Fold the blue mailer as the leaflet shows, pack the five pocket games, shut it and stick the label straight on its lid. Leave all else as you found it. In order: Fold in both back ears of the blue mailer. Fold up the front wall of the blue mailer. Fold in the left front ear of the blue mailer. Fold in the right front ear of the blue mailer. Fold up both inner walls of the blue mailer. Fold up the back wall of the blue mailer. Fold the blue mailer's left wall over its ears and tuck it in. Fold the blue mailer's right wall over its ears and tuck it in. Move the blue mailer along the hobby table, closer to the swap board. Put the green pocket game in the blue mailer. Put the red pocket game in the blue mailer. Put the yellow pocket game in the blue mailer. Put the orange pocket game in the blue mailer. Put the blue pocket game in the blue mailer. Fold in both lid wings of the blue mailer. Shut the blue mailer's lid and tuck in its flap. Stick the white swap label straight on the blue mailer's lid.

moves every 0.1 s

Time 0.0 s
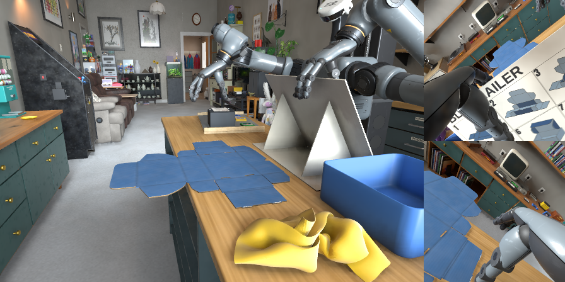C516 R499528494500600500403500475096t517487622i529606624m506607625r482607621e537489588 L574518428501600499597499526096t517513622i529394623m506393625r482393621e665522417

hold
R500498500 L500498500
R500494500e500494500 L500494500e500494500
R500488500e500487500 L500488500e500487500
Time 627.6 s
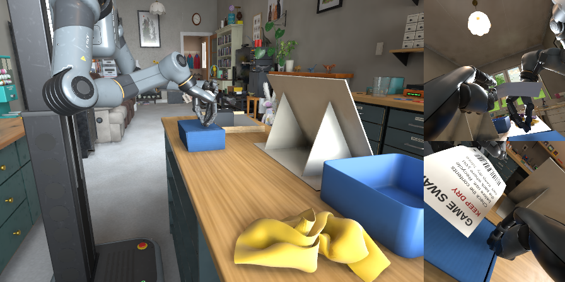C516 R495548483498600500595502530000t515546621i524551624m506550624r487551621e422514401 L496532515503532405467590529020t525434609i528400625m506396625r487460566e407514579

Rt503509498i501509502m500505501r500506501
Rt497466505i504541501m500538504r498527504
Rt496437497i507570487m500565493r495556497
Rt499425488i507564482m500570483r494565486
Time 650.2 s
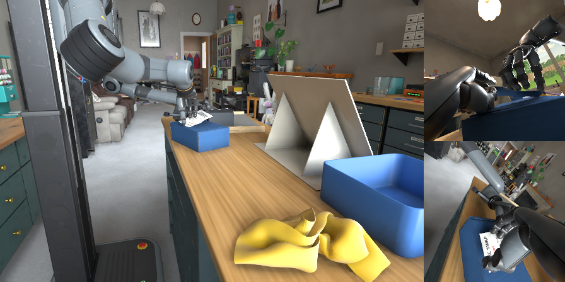C516 R477548499501599517508483598046t517515624i526577625m506578625r485576621e446493384 L488552517533541415454586523020t525433609i529398625m506396625r487460566e385518574

R500507501t500504500i500495500m500495500r500495500 L498503501
R500505500t500504500i500495500m500495500r500495500
R500503500t500504500i500495500m500495500r500495500
R500501500t500505500i500495500m500495500r500495500
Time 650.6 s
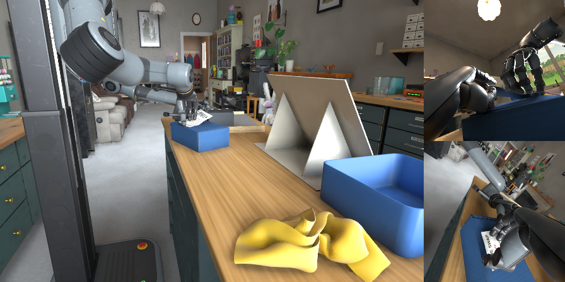C516 R477550499501599517509483598037t517518624i526571625m506572625r485570621e445494384 L488553517533541415454586523019t525432608i529398625m506396625r487460566e385518574

Rt500505500i500495500m500495500r500495500
Rt500505500i500495500m500495500r500495500
Rt500506500i500495500m500495500r500495500 L499502500
Rt500506500i499495500m500495500r500495500
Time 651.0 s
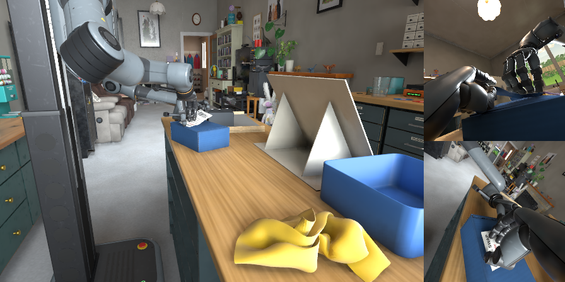C516 R477550499501599517508483598024t517524624i525565625m506565625r486564621e445494384 L487553517533541415454586523019t525432608i529398625m506396625r487460566e385518574

Rt500506500i499495500m500495500r500495500
Rt500506500i499495500m500495500r500495500
Rt500506500i499494500m500495500r500495500
Rt500506500i499494500m500494500r500495500
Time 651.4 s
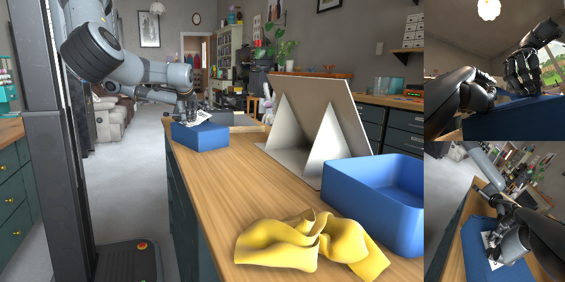C516 R477550499501599517508483598011t517531624i525559625m506559625r486558621e445494384 L487553517533541415454586523019t525432608i529398625m506396625r487460566e385518574

Rt500506500i499494500m500494500r500495500
Rt500506500i499494500m500494500r500495500
Rt500506500m500495500r500496500
R501501499t500506499
